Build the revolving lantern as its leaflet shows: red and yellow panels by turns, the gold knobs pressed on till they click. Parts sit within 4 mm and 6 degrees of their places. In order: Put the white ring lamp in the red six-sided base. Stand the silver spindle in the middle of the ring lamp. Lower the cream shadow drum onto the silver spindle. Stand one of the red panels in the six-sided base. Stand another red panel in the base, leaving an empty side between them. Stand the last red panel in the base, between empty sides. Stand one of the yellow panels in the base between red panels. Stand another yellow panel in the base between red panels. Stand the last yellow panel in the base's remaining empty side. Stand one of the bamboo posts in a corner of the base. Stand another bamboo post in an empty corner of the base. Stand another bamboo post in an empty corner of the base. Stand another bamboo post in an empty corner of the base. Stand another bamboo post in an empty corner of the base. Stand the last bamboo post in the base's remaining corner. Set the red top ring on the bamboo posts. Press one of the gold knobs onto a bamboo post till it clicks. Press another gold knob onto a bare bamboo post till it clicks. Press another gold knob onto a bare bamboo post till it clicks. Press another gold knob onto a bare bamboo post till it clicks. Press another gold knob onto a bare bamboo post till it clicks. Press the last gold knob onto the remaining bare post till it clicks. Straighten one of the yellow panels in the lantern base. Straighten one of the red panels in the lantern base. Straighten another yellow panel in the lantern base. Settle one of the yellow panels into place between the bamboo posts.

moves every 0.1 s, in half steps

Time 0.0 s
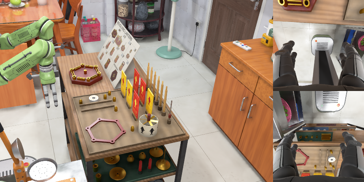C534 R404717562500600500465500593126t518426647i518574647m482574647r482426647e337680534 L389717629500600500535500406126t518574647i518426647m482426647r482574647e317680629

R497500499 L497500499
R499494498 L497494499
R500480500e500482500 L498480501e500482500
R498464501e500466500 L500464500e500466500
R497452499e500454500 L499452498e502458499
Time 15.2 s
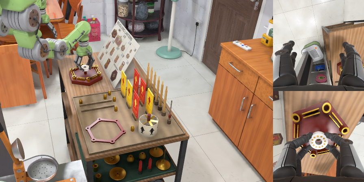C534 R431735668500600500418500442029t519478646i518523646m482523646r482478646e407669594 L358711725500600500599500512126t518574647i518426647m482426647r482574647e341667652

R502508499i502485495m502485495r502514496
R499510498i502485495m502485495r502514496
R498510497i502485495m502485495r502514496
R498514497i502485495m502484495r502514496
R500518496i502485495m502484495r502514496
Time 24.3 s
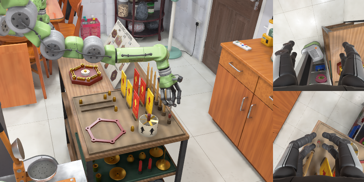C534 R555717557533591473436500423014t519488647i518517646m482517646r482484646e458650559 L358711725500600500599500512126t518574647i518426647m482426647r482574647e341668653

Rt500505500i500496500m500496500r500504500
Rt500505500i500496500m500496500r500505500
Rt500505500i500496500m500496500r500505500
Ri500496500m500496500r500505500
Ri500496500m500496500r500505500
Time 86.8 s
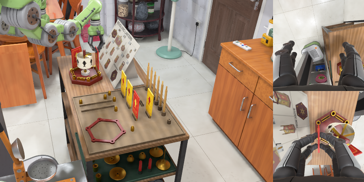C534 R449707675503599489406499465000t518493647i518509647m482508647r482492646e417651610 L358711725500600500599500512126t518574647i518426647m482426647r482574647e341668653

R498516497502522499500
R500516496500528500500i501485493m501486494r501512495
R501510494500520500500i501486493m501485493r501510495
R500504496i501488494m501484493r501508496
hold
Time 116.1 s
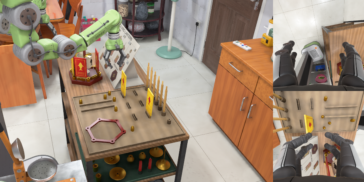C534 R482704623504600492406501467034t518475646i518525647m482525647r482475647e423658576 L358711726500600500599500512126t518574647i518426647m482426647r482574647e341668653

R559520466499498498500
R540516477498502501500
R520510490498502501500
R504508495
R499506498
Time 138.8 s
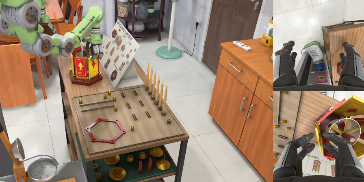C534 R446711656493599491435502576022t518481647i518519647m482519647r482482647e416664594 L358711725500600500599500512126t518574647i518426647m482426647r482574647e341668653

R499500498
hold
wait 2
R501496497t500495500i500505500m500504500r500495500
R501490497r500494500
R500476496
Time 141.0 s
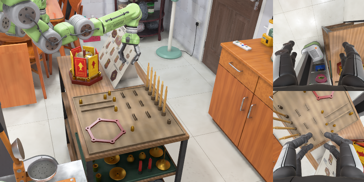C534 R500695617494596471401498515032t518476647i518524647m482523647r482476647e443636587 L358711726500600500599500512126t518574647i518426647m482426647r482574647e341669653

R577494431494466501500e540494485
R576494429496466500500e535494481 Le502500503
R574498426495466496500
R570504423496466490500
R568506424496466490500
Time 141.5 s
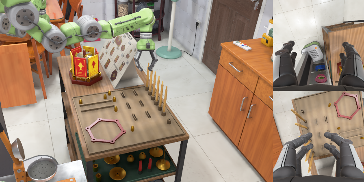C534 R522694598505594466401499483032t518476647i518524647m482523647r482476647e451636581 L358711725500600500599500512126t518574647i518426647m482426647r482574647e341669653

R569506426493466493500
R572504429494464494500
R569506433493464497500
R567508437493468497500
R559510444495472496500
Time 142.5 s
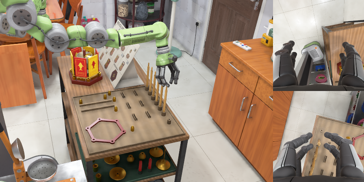C534 R549699573524591466418500442032t518476647i518524647m482523647r482476647e460638570 L358711725500600500599500512126t518574647i518426647m482426647r482574647e341669653

hold
R497502499
hold
hold
hold
hold
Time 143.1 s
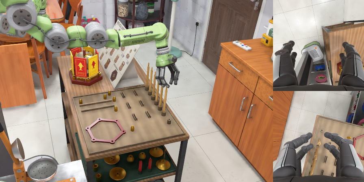C534 R549700573524591466418500443032t518476647i518524647m482523647r482476647e460638570 L358711725500600500599500512126t518574647i518426647m482426647r482574647e341669653

hold
R494498499
hold
hold
hold
R496512498500498500500t500506500i500494500m500494500r500505500
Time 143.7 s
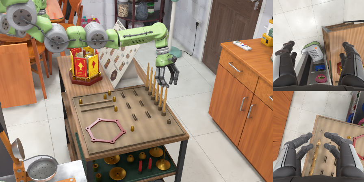C534 R548700573524591466418500442032t518476647i518524647m482523647r482476647e460639570 L358711725500600500599500512126t518574647i518426647m482426647r482574647e341669653

R495526496
R495528496t500506500m500494500r500505500
R496522498t500506500i500494500m500494500r500505500
R497512499t500506500i500494500m500494500r500505500
R497506499t500506500i500494500m500494500r500505500
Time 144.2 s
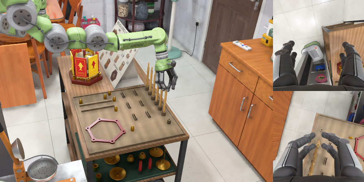C534 R548706573524591466419500442016t518485647i518516647m482516647r482483647e460641570 L358711725500600500599500512126t518574647i518426647m482426647r482574647e341669653

Rt500506500i500494500m500493500r500505500
Rt500506500i500494500m500494500r500505500
R496498498t500506500i500494500m500493500r500505500
Rt500505500i500494500m500495499r500505500
Rt500502498i500496498m500494497r500504498
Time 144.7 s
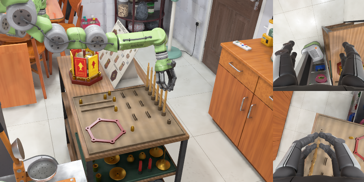C534 R548706573524591466419500442000t518494647i518508648m482508648r482488647e459641570 L358711725500600500599500512126t518574647i518426647m482426647r482574647e341669653

Rt500506496i500491495m500489494r500510495
Rt500502498i500496497m500494497r500505497
hold
Rt500503499i500496498r500504498
R497496499r500503499
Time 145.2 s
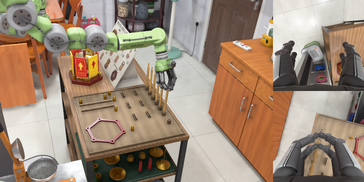C534 R548706573524591466419500442000t518494646i518507646m482504646r482491646e460641570 L358711725500600500599500512126t518574647i518426647m482426647r482574647e341669653

R496480498
R494464499
R489460505500502500500m500497499
R478466514498506501500t500502499i500496498
R457470529498516501500
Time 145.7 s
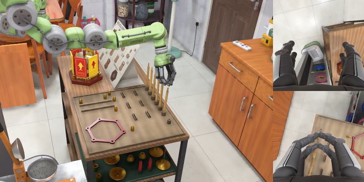C534 R546699574524591465418500443000t518494646i518507646m482504646r482491646e458640570 L358711725500600500599500512126t518574647i518426647m482426647r482574647e341669653

R440476547498526501500
R432482561498534501500
R430486569500538500500e489478542
R430488569502540499500
R431490567502540499500
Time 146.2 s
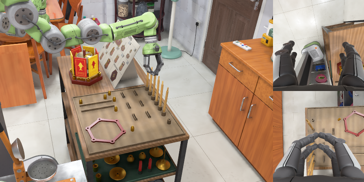C534 R531694589515591460406501467000t518494646i518507646m482504646r482491646e452637579 L358711725500600500599500512126t518574647i518426647m482426647r482574647e341669653

R431496567500538500500
R434496567499538503500e496490543
R436498564499540506500
R439500557499540506500
R442500548498538504500
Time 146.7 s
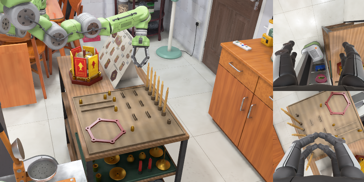C534 R511693608497590457400500506000t518494646i518507646m482504646r482491646e450634589 L358711725500600500599500512126t518574647i518426647m482426647r482574647e341669653

R444502539499538503500i500497499
R448502535501538502500
R451506531500538500500
R453508527502538499500
R453510527503538498500
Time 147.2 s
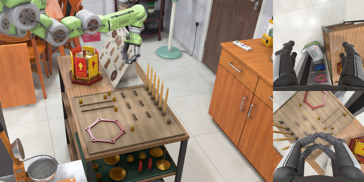C534 R498695617483590459407500537000t518494646i518507646m482504646r482491646e448633594 L358711725500600500599500512126t518574647i518426647m482426647r482574647e341669653

R451512528503538498500
R450514526503538498500
R448514526502538499500e484512501
R443512526500538500500e483508499
R440510528501538502500e477510498 Le501498502
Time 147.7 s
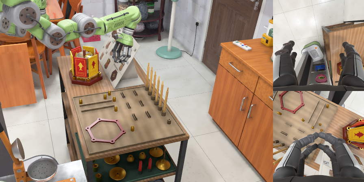C534 R483699627472591470428501570000t518494646i518507646m482504646r482491646e443637594 L358711726500600500599500512126t518574647i518426647m482426647r482574647e341669653

R435512529501538502500e474518495 Le501504502
R423512532503538501500
R411512532503536501500
R402508524501534502500
R394504515499532503500
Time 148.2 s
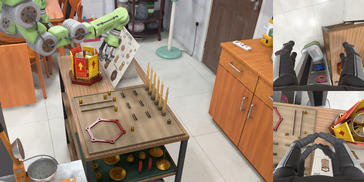C534 R464702635464591481453500589000t518494646i518507646m482504646r482491646e431644590 L358711725500600499599500512126t518574647i518426647m482426647r482574647e341669653

R388496506499528503500
R390490501498522504500
R390486505496516505500
R393486513496510505500
R393484522495506503500
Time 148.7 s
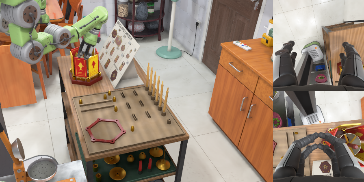C534 R431700638459591488474502597000t518494646i518507646m482504646r482491646e414647581 L358711725500600500599500512126t518574647i518426647m482426647r482574647e341669653

R394484526495504503500
R401484534497500502500i500496498
R408482545498494501500
R425484565501490502500
R442486585503490501500
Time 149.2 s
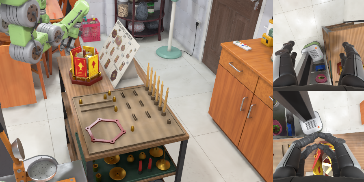C534 R406696650459590484472505596000t518494646i518507646m482504646r482491646e405647587 L358711725500600500599500512126t518574647i518426647m482426647r482574647e341669653

R468488593506490501500
R491488588507490500500
R506492570507494500500
R512494546507496500500
R511500521
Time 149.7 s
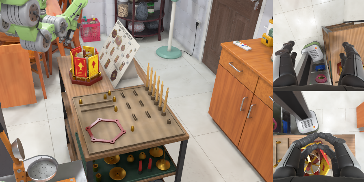C534 R402694671460590483465502594000t518494646i518507646m482504646r482491646e407645606 L358711726500600499599500512126t518574647i518426647m482426647r482574647e341669653

R505504504
R500506496503500498500
hold
R501500497
hold
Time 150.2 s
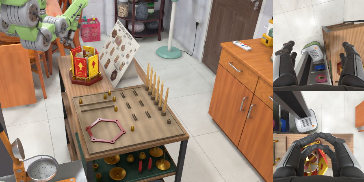C534 R403695671461591485465501594000t518494646i518507646m482504646r482491646e407646606 L358711725500600500599500512126t518574647i518426647m482426647r482574647e341669653

hold
hold
hold
hold
R501498494
hold
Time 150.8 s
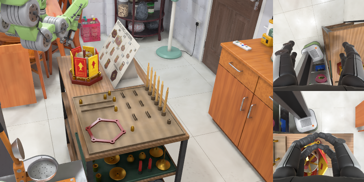C534 R403695671461591485465500594000t518494646i518507646m482504646r482491646e407646606 L358711725500600500599500512126t518574647i518426647m482426647r482574647e341669653

R501500494
hold
hold
hold
R511494495500494500500t500500499i500498499m500499499r500502499
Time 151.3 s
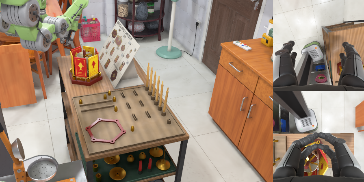C534 R403695671461591485465501593000t518494646i518507646m482504646r482491646e407646606 L358711725500600500599500512126t518574647i518426647m482426647r482574647e341669653

R529492494500486500500t500493500i500506500m500507500r500495500e515464512
R557494490500478500500t500484501i500515501m500516501r500488501e528450518
R580494485500474500500t500483501i500517501m500518501r500486501e539452521
R599494481500472500500e547456523
R606494477500470500500t500496499i500506500e551462522
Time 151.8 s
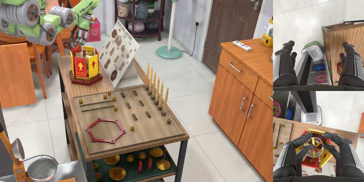C534 R423694668464590476445500583032t518476647i518523647m482522647r482478646e415635610 L358711726500600500599500512126t518574647i518426647m482426647r482574647e341669653

R605496472502466499500t500499500m500503500e550466520
R603496469502464499500r500499500e548470517
R600496464502464499500e547476511 Le500500504
R596496457501464497500e544482506 Le502496503
R594496451501464497500e539486499 Le501494502
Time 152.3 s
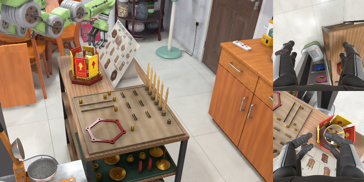C534 R452693659474590466421500561033t518476647i518524647m482524647r482476646e428628614 L358711726500600499599500512126t518574647i518426647m482426647r482574647e341669653

R593498445499462498500
R591498441499462498500
R586500437502462499500
R583500432502462499500
R579500427499462498500
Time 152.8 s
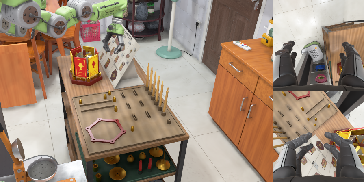C534 R477693643487591460404499529033t518476647i518524647m482524647r482476646e437624609 L358711725500600499599500512126t518574647i518426647m482426647r482574647e341669653

R576498425499464498500
R573500421499464498500
R574500418499462498500
R570502416499462498500
R568502415500464500500
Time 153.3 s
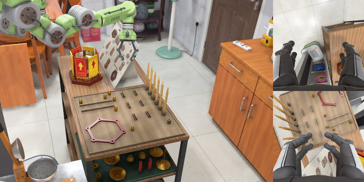C534 R498694623502591458400499495033t518476647i518524647m482524647r482476646e441629597 L358711725500600499599500512126t518574647i518426647m482426647r482574647e341669653

R569502414500464500500
R570502416499464498500
R570504416499464498500
R570502416499462498500
R570502419500462500500
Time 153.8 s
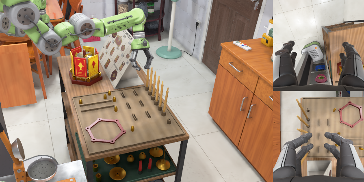C534 R518695601515591461408499461033t518476647i518524647m482524647r482476646e443634583 L358711725500600499599500512126t518574647i518426647m482426647r482574647e341669653

R572504420502464499500
R575506420501464497500
R576506422501466497500
R577506426499466498500
R575504435501468497500
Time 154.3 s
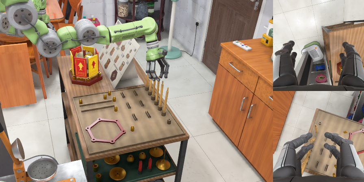C534 R537697582526591467423499436033t518476647i518524647m482524647r482476646e450636572 L358711725500600500599500512126t518574647i518426647m482426647r482574647e341669653

R566504443501472497500
R546504460501478497500
R526506477502482499500
R510506489
R501506497
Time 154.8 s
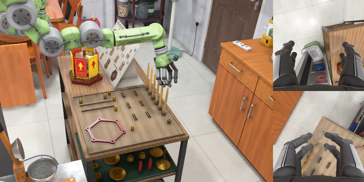C534 R549699573532591473436499423033t518476647i518524647m482524647r482476646e455636567 L358711725500600500599500512126t518574647i518426647m482426647r482574647e341669653

R496506500
R497504502
hold
R499500498
hold
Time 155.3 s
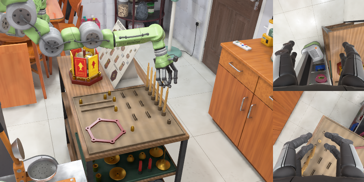C534 R549700574532591473436500423033t518476647i518524647m482524647r482476646e455637567 L358711725500600500599500512126t518574647i518426647m482426647r482574647e341669653

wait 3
R496498500
R497498502
hold
R497498499
hold
hold
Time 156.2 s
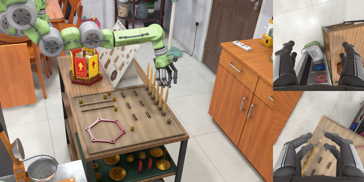C534 R549700574532591473436500423033t518476647i518524647m482524647r482476646e455637567 L358711725500600500599500512126t518574647i518426647m482426647r482574647e341669653

R501502490t500505500i500495500m500495500r500505500
R506510482e506510494
R507518484499498498500t500502500i500498500m500498500r500501500
R503524489t500506498i500493498m500493498r500507498
R500522496t500501500i500499500m500499500r500501500
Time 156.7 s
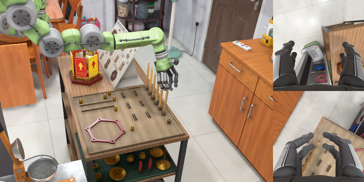C534 R550704571533591473437500422024t518481647i518520646m482519646r482480646e456639566 L358711725500600500599500512126t518574647i518426647m482426647r482574647e341669653

R499518498i500499500
R497510499
hold
hold
hold
Rt500506500i500496500m500495500r500504500
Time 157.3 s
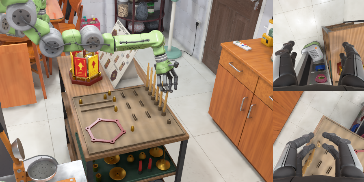C534 R550706571533590473437500422022t518481647i518518646m482519647r482481646e456641566 L358711725500600500599500512126t518574647i518426647m482426647r482574647e341669653

hold
Rt500506500i500496500m500495500r500505500
Rt500506500i500496500m500495500r500505500
Rt500506500i500496500m500495500r500505500
Rt500506500i500496500m500495500r500505500
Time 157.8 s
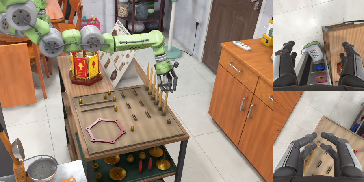C534 R550706571533590473437500422006t518491647i518513646m482512647r482488646e456641566 L358711725500600500599500512126t518574647i518426647m482426647r482574647e341669653

Rt500505500i500496500m500495500r500505500
Ri500496500m500497500r500502500
R497488499i500496501m500500499r500500499
R497474499i500495500m500500499r500500499e500500500
R494464501t500502499i500499499m500497499r500502499e498502501
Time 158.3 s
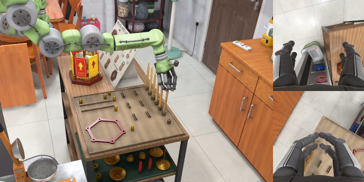C534 R550704571533590473437500422000t518495647i518508647m482510647r482489647e455641566 L358711725500600500599500512126t518574647i518426647m482426647r482574647e341669653

R487464506500502500500t500506497i500494496m500491497r500508497e495496503
R471466518501508502500t500505498i500495497m500492498r500507498e489494512
R450476536499516503500i500495498e480504522
R433480551498522504500e475512532
R423484562498528504500e474508537
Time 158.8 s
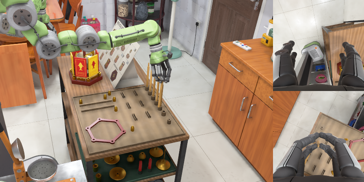C534 R540696579529591470429499429000t518496647i518509646m482508647r482490647e450642570 L358711725500600500599500512126t518574647i518426647m482426647r482574647e341669653

R417486568498532501500
R414490570498534501500
R414494570499532498500
R417494568499530498500
R417498568500530500500i500496498
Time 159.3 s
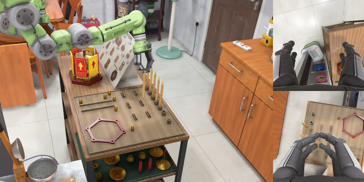C534 R520694595522590463414500450000t518496647i518509646m482508647r482490647e440643578 L358711725500600500599500512126t518574647i518426647m482426647r482574647e341669653

R417498571498532501500t500503498
R419500570498534504500
R421498566499534503500
R422500560498536501500
R422504553498538501500
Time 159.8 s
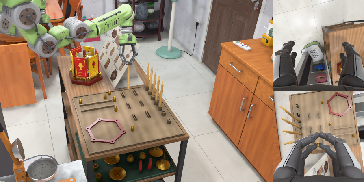C534 R496694615508590457402500481000t518496646i518509646m482508647r482490647e435640588 L358711726500600500599500512126t518574647i518426647m482426647r482574647e341669653

R424510548499538503500
R429516544501538502500
R436520545499538503500t500502499
R446520546499538503500
R455518545498536501500
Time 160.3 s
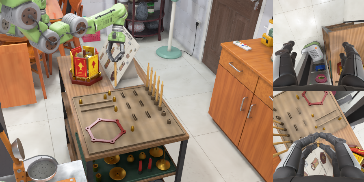C534 R478698628492589455401499516000t518496646i518509646m482508647r482490647e433639597 L358711725500600500599500512126t518574647i518426647m482426647r482574647e341669653

R463516542500536500500
R466512536501538502500
R466510528503538501500
R465506524502536499500
R463504521502536499500
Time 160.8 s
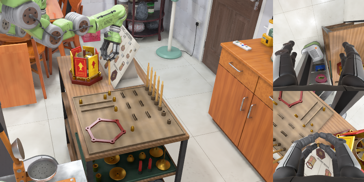C534 R468702638477589460413499549000t518496646i518509646m482508647r482490647e434639602 L358711726500600500599500512126t518574647i518426647m482426647r482574647e341669653

R461504517502536499500
R461504513503538501500i500497499
R459502507503538501500
R455500500504536500500
R450500491504536500500
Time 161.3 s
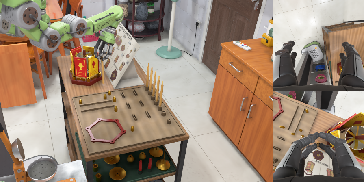C534 R458703642467590470432499573000t518496646i518509646m482508647r482490647e430642598 L358711726500600499599500512126t518574647i518426647m482426647r482574647e341669653

R446496482504536500500
R437492471504536502500
R428488465502536503500
R418484471497534507500
R406480485493530507500
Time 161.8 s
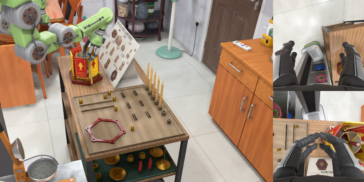C534 R438701637458590487463496593000t518496646i518509646m482508647r482490647e418646583 L358711725500600499599500512126t518574647i518426647m482426647r482574647e341669653

R400478506493522507500
R400478525494512506500
R406478542493502504500
R411480553495496503500
R422484568499492503500e485494552
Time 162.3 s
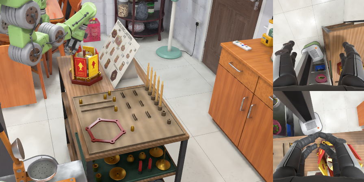C534 R415695643454588486473501596000t518496646i518509646m482508647r482490647e408645583 L358711725500600500599500512126t518574647i518426647m482426647r482574647e341669653

R435490581504492502500e491496565 Le501500502
R455492587506494501500
R477494585506494501500
R496496573506496501500
R507498557507496500500
